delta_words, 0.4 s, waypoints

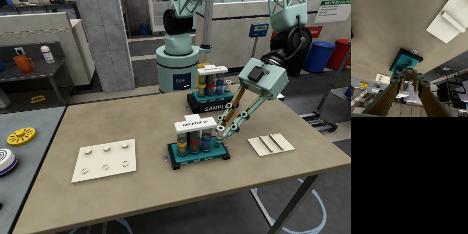R 154 414 461, -60 69 -41, 57 0 -82, 22. Base. Camera 1369, -2 61 79, 100 2 0

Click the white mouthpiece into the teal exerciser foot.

R left 4 down 8 tipnear 2 tipleft 3 close 8 B500499500
